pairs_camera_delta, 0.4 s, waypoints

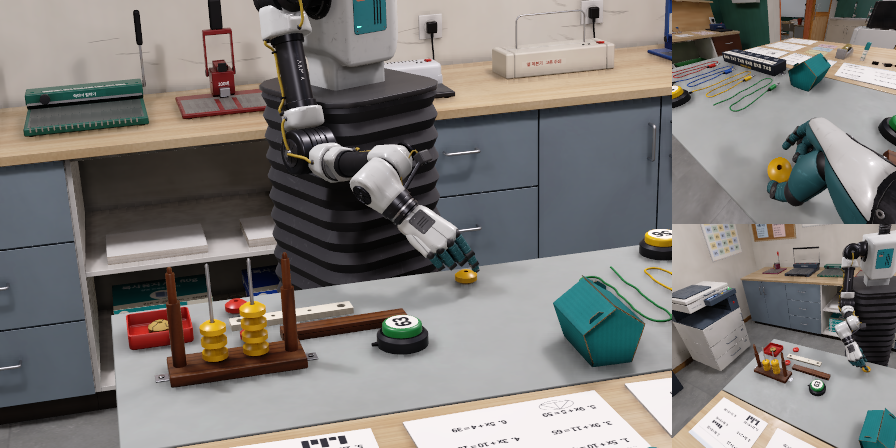R 238 69 2093, 55 66 52, 48 25 -84, 33, tips 14 14 124, 15 80 126, 6 44 74, -10 40 66, -21 39 60. Base. Camera 1590, -6 -95 -32

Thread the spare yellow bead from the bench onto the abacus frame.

position x=+2 y=+25 z=+8 grip=+1 thumb thumb_x=+0 thumb_y=+0 thumb_z=+0 index index_x=+0 index_y=+0 index_z=+0 middle middle_x=+0 middle_y=+0 middle_z=+0 little little_x=+0 little_y=+0 little_z=-1 | base forward=+0 left=+0 turn_left=+0.0
